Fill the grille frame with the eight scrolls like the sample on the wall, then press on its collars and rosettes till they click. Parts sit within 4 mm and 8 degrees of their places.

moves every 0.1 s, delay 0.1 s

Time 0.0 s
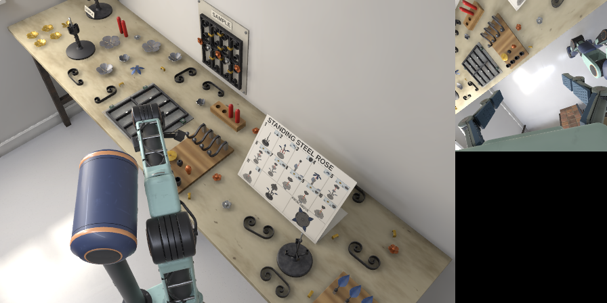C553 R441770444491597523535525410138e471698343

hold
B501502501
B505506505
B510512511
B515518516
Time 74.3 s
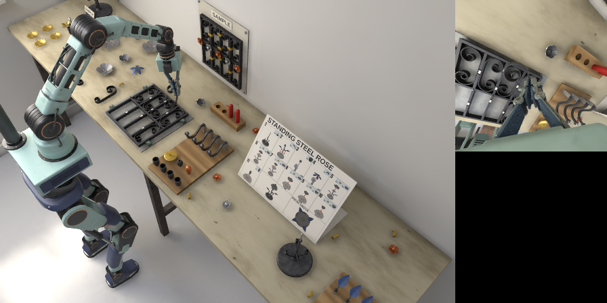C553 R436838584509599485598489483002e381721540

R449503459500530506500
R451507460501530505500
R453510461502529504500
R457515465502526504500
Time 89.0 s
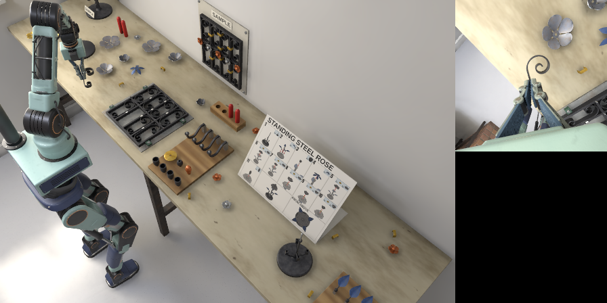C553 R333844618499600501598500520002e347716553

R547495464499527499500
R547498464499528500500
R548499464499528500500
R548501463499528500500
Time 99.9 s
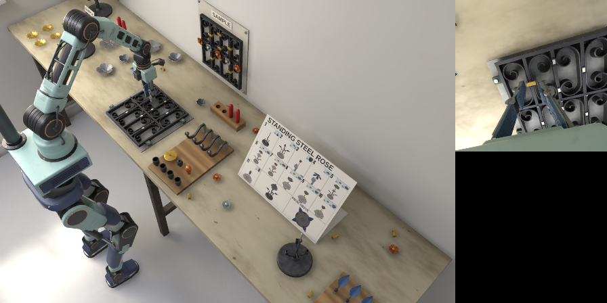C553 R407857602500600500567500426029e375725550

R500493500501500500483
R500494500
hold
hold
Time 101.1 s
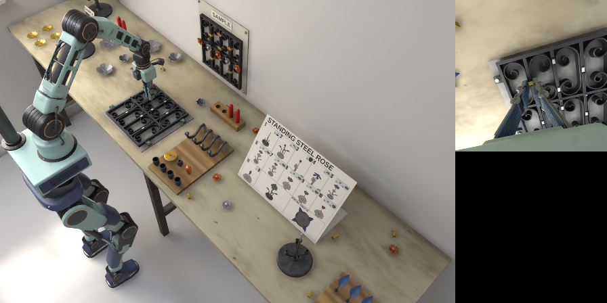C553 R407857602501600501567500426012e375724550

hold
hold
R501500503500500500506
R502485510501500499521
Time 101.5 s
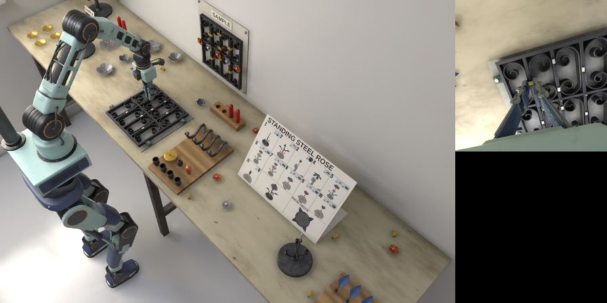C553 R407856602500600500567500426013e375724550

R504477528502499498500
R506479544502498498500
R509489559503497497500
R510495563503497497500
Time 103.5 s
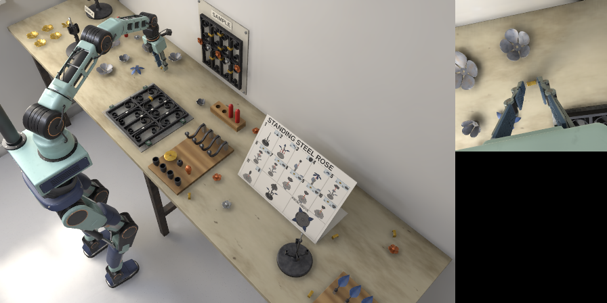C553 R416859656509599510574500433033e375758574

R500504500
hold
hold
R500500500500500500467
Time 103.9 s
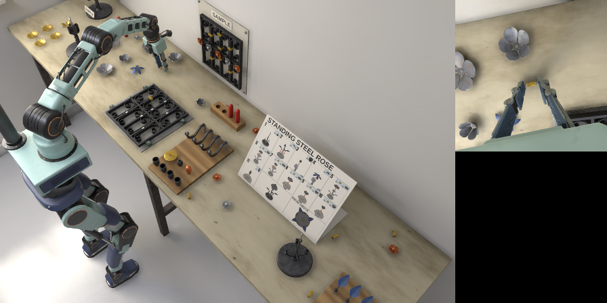C553 R416860656509599510574500433033e375759575

hold
hold
hold
hold
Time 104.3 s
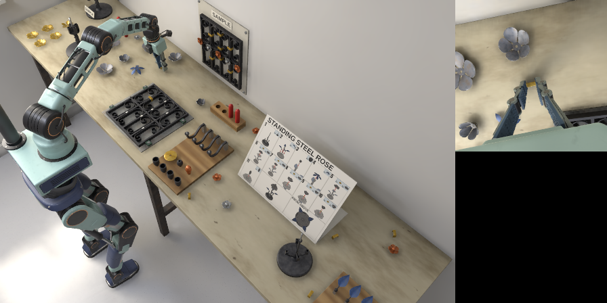C553 R416860656509599510574500433023e375759575

hold
hold
hold
R500489498
R501478493
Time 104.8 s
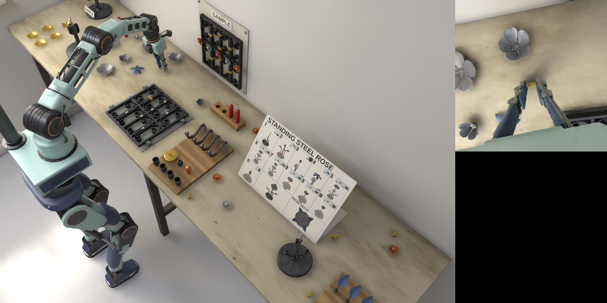C553 R416860656509599510574500433022e375758574

R504469477500501500500
R507468460500502500500
R509473447500502501500
R510481440499502501500
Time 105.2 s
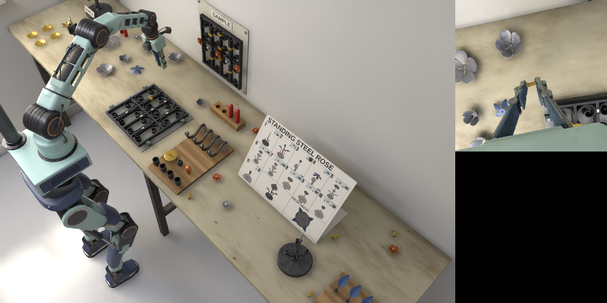C553 R418847644510599511573500432022e375738563

R510488437499502501500
R510492436499502500500
R510497436499503500500
R510501437
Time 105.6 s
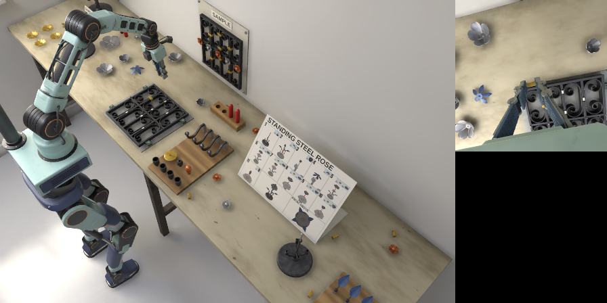C553 R422842620510599511571500430022e375725551

R511504437499502501500
R510507439499503501500
R509514444499503500500
R508519452
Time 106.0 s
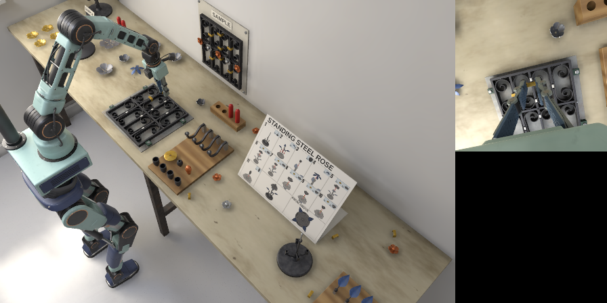C553 R426844592510599510568501427022e376716537

R505521470499501500500
R502519487
R500512497
R500503500
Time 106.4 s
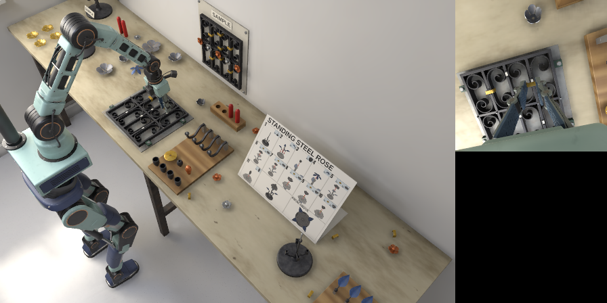C553 R428852578510599509567500426022e380716533

hold
hold
hold
R501502500
R502504500
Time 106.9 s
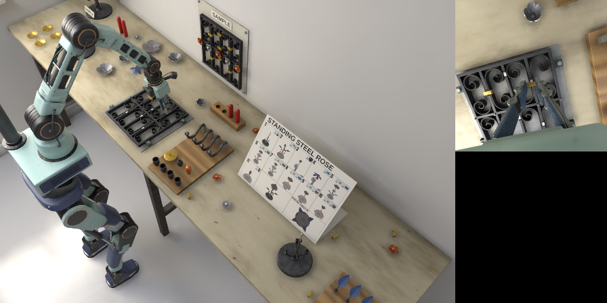C553 R428853578510599509567500426022e380717534

R501505500
R500505500
R500507500
R500508500
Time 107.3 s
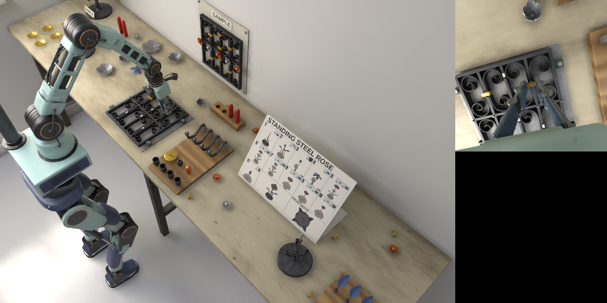C553 R429855578510599509567500426022e381718534

R500506500
R500502500
hold
hold
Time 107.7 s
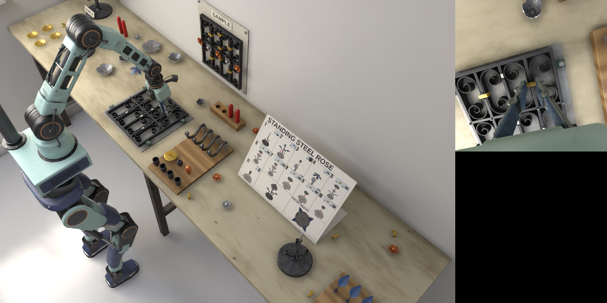C553 R429858578510599509567500426022e382719535

hold
R500500500500500500510
R500500500500500500507
hold
hold
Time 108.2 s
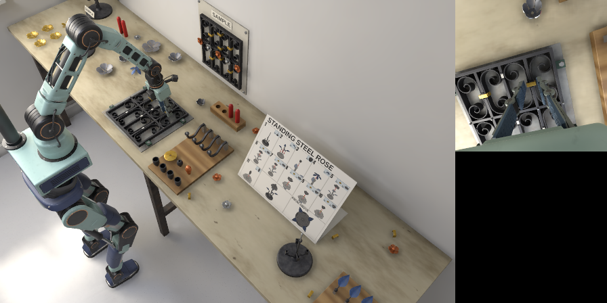C553 R429857578510599509567500426029e382719535

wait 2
R500496500
R500492500500500501483
R501494501495500506500
R502499501491500510500
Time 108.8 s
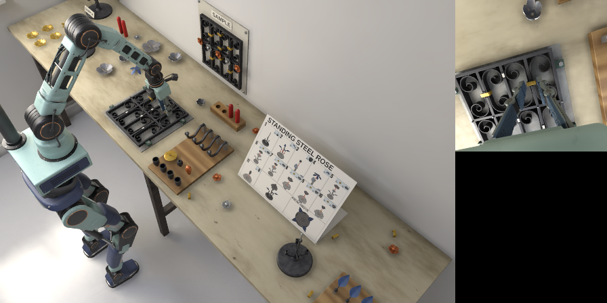C553 R429855578509599508567500426028e382718534

R501503502493500508500
R500505501
R499507499
R500509500
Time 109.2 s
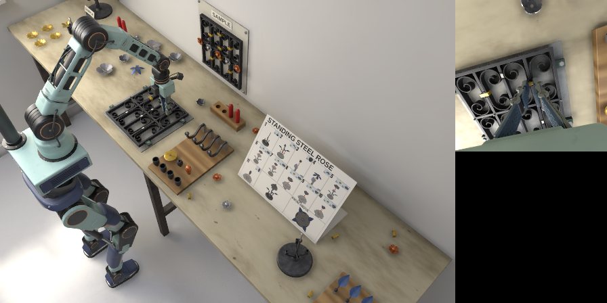C553 R429856579500600500567500426012e386723538

R500513500
R499516500
hold
R500516500
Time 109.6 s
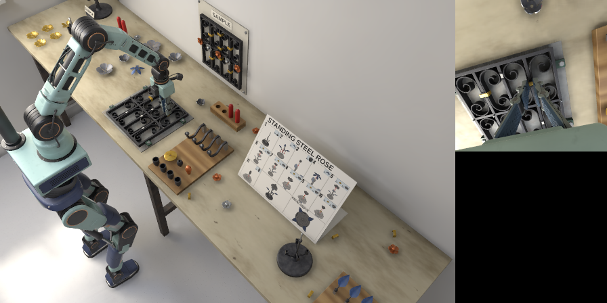C553 R429857578500600500567500426012e386723538

hold
hold
R500499497500501500506
R502483492500502500521
R507472476500504500500
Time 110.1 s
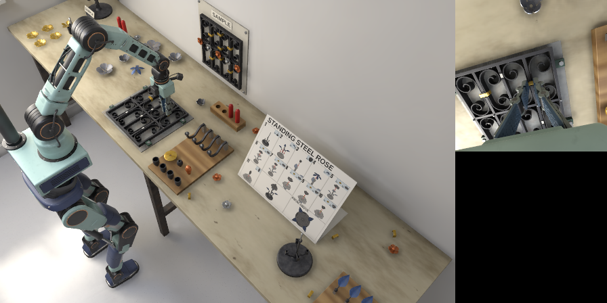C553 R430856578500600500566500425018e385723537

R512470460500507500500
R516478449500510500500
R517483444500511500500
R517486442500511500500
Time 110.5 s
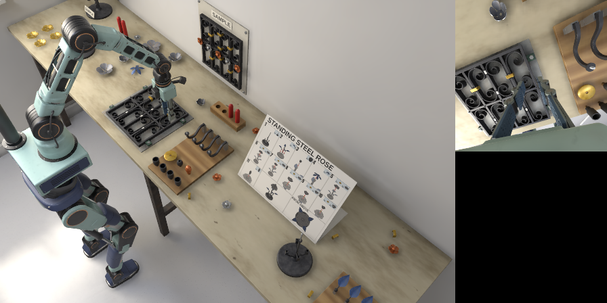C553 R436844557500600501556500417033e381713524

R518488441500511500500
R517490442499511500500
R517492441499512501500
R517494441499512501500
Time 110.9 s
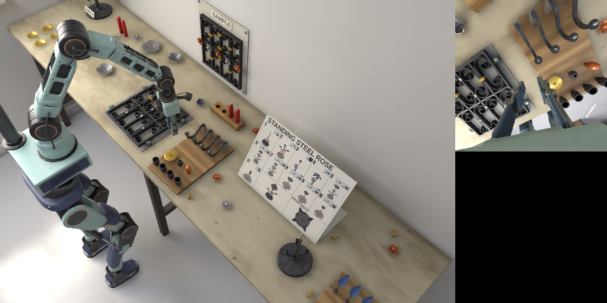C553 R443839531500600501540500409033e380710513

R518496441500511500500
R518499440499511500500
R517501441499512500500
R518504441499512500500
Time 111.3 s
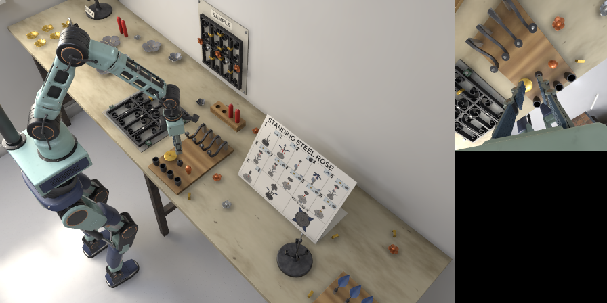C553 R451838505500600501524501403033e384711504

R518506441499511500500
R517511442500511500500
R516517444500511499500
R514526452499509499500
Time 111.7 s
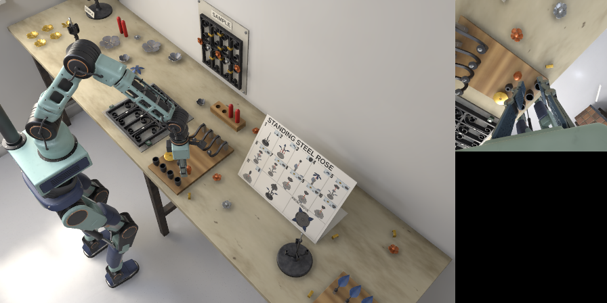C553 R457841483499600501509501400033e390715498

R511531465499507499500
R506529481499504500500
R502522493
R500511499
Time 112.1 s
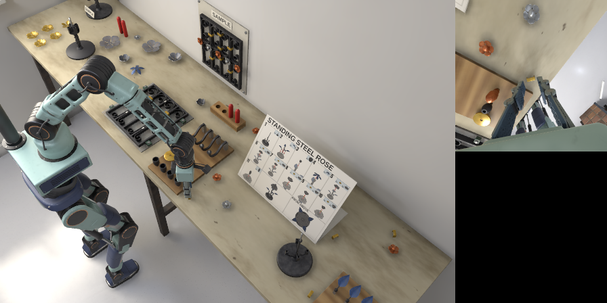C553 R461854469499600500500500400033e399724490

hold
R500500500500500499500
hold
hold
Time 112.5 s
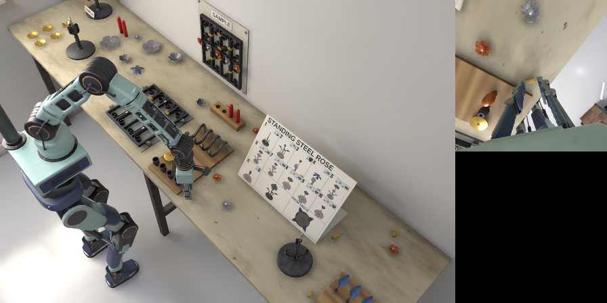C553 R461855469500600500500500400033e401725490

R501504501
R501509501500499500500
R501510501
R500508500
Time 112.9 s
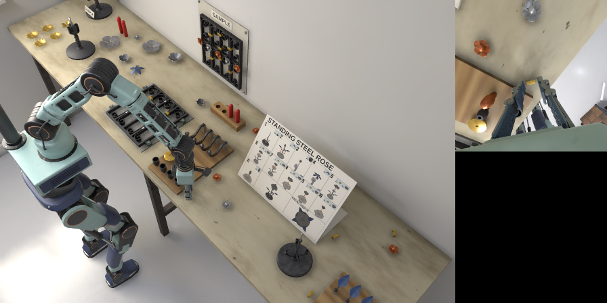C553 R461858470500600500501500400033e402726490

R500505500
R500503500
R500502500
hold
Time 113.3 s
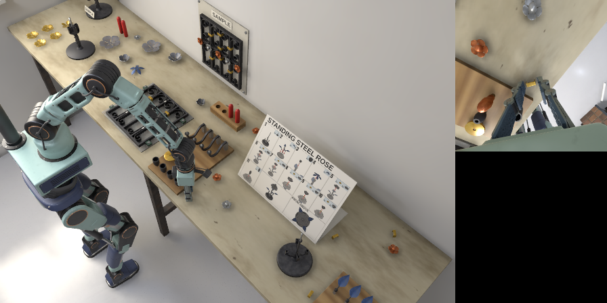C553 R461860470500600500501500400033e403728490

hold
R500500500500500500467
hold
hold
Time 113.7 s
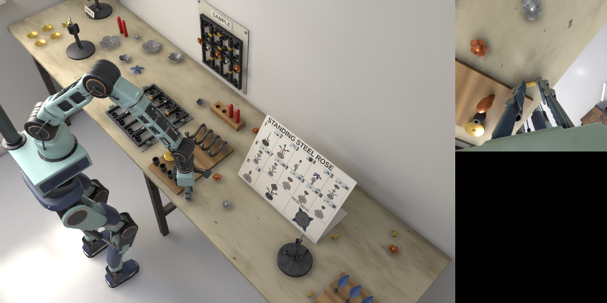C553 R461860470500600500501500400027e403728490

hold
hold
hold
hold
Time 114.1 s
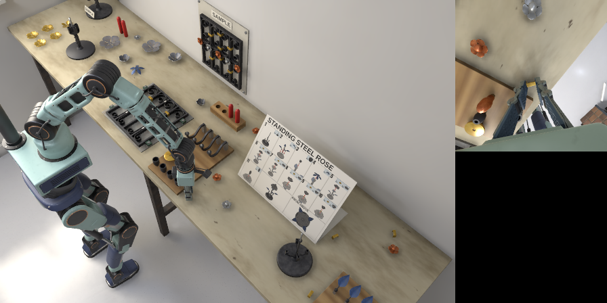C553 R461860470500600500501500400022e403728490

hold
R500490501
R498478503
R492465512500498500500
R486459523500496500500
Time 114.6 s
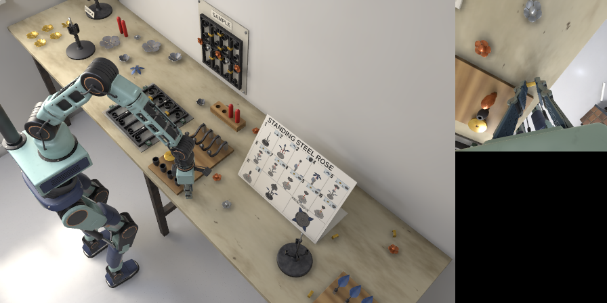C553 R461856470500600500501500400022e401725490

R479463534500494501500
R474472541500492501500
R470483547500490501500
R469490550500489501500
